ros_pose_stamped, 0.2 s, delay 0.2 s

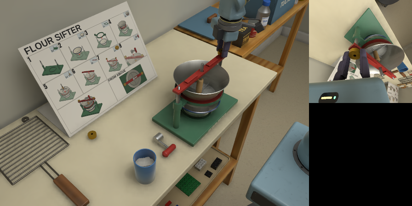R 445 -18 1014, 0 0 -100, -85 53 0, 25. Camera 101 701 1509, 49 -55 -68, -75 -66 0
pose: {position: {x: 0.4448, y: -0.0176, z: 1.0140}, orientation: {x: -0.484, y: 0.875, z: 0.001, w: 0.001}}
gripper: {position: 0.0247}

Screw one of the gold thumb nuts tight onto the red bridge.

pose: {position: {x: 0.4519, y: -0.0119, z: 1.0140}, orientation: {x: -0.097, y: 0.995, z: 0.001, w: 0.002}}
gripper: {position: 0.0000}
